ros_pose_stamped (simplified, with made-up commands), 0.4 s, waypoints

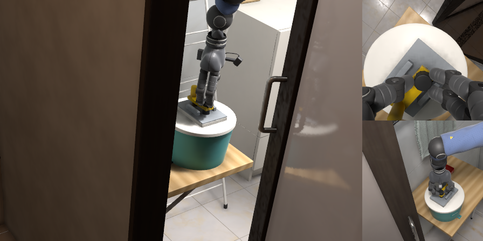R 775 -271 218, 1 0 -100, 69 73 0, 21, tips 0 -25 176, 15 19 178, -15 19 178. Base. Camera 1647 1129 1083, -42 -75 -50, -89 44 10
pose: {position: {x: 0.7748, y: -0.2711, z: 0.2183}, orientation: {x: 0.369, y: 0.929, z: 0.001, w: 0.003}}
gripper: {position: 0.0212}
thumb: {thumb_x: 0.0000, thumb_y: -0.0245, thumb_z: 0.1762}
index: {index_x: 0.0152, index_y: 0.0192, index_z: 0.1776}
middle: {middle_x: -0.0152, middle_y: 0.0192, middle_z: 0.1776}
base: {forward: 0.0000, left: 0.0000, turn_left: 0.000}

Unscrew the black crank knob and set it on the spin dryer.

pose: {position: {x: 0.7758, y: -0.2712, z: 0.2178}, orientation: {x: 0.129, y: 0.992, z: -0.001, w: 0.005}}
gripper: {position: 0.0000}
thumb: {thumb_x: 0.0000, thumb_y: 0.0094, thumb_z: 0.1607}
index: {index_x: 0.0152, index_y: -0.0041, index_z: 0.1673}
middle: {middle_x: -0.0152, middle_y: -0.0042, middle_z: 0.1673}
base: {forward: 0.0000, left: 0.0000, turn_left: 0.001}
